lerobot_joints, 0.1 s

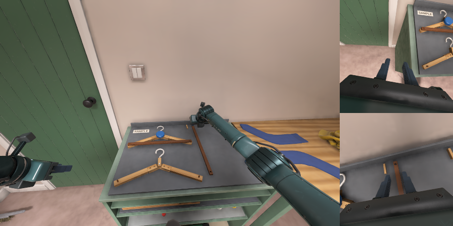R joints 63 12 -48 48 -146 61 22, 733 -156 80, 59 5 -80, 9 -100 0, 32. L joints 70 110 -84 135 -111 44 29, 360 402 150, 57 -6 -82, -10 -99 1, 35. Torso joints 385. Base. Camera 119 3 536, 85 2 -52, 2 -100 0
{"right_j1.pos": 63.0, "right_j2.pos": 11.6, "right_j3.pos": -48.3, "right_j4.pos": 47.8, "right_j5.pos": -146.2, "right_j6.pos": 60.7, "right_j7.pos": 22.1, "right_grip.pos": 29, "left_j1.pos": 70.4, "left_j2.pos": 109.6, "left_j3.pos": -83.9, "left_j4.pos": 135.2, "left_j5.pos": -110.9, "left_j6.pos": 44.3, "left_j7.pos": 29.2, "left_grip.pos": 32, "t1.pos": 385.3, "forward.pos": 0.0, "left.pos": 0.0, "turn_left.pos": 0.0}

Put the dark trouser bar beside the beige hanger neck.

{"right_j1.pos": 58.8, "right_j2.pos": 13.8, "right_j3.pos": -49.3, "right_j4.pos": 52.6, "right_j5.pos": -147.4, "right_j6.pos": 60.0, "right_j7.pos": 24.0, "right_grip.pos": 29, "left_j1.pos": 70.4, "left_j2.pos": 109.6, "left_j3.pos": -83.9, "left_j4.pos": 135.2, "left_j5.pos": -110.9, "left_j6.pos": 44.3, "left_j7.pos": 29.2, "left_grip.pos": 32, "t1.pos": 385.3, "forward.pos": 0.0, "left.pos": -0.1, "turn_left.pos": 0.0}
